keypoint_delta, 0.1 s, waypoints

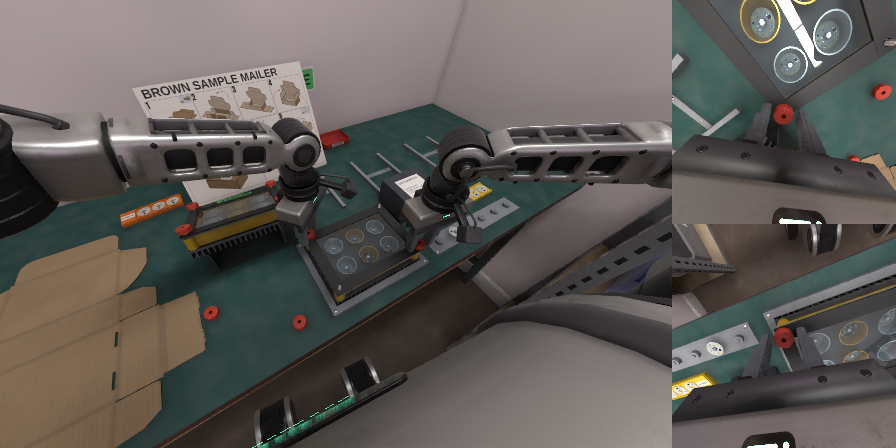R 176 385 276, 0 100 0, -93 0 -37, 36. L -61 386 300, 0 100 0, -34 0 -94, 36. Base. Head -23 50. Camera 459, 0 77 64, 100 0 0

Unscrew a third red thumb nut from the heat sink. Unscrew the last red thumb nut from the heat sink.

R500501499503499471496499529 L499501499478500518525499485 B500500500 E503500
